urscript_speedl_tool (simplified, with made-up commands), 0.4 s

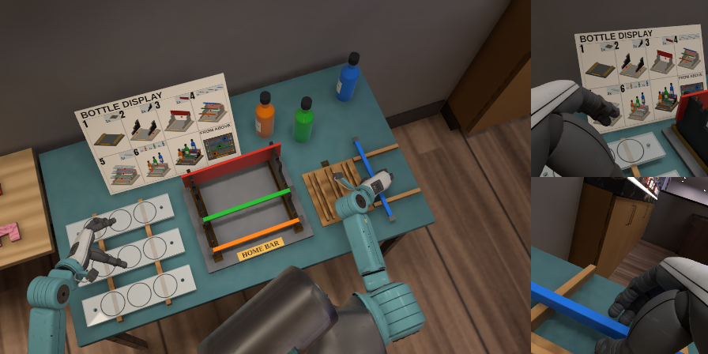R 345 1464 597, 4 88 48, 92 -22 33, 26, tips 15 26 124, 21 67 125, 4 68 125. L -360 1252 333, 60 77 23, 36 0 -93, 96, tips 15 12 123, 21 -106 124, 4 -106 125. Base. Camera 1493, 1 93 38, 100 -1 0

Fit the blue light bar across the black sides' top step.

right: speedl(in_tool([0.000, 0.000, 0.000, 0.00, 0.00, 0.00]), a=5)
right: rq_move(226)
right: set_thumb([0.002, 0.025, -0.003])
right: set_index([0.003, -0.016, -0.003])
right: set_middle([0.000, -0.016, -0.005])
left: speedl(in_tool([0.000, 0.000, 0.000, 0.00, 0.00, 0.00]), a=5)
left: rq_move(0)
left: set_thumb([0.000, 0.000, 0.000])
left: set_index([0.000, 0.000, 0.000])
left: set_middle([0.000, 0.000, 0.000])
set_base([0.000, 0.000, 0.000])
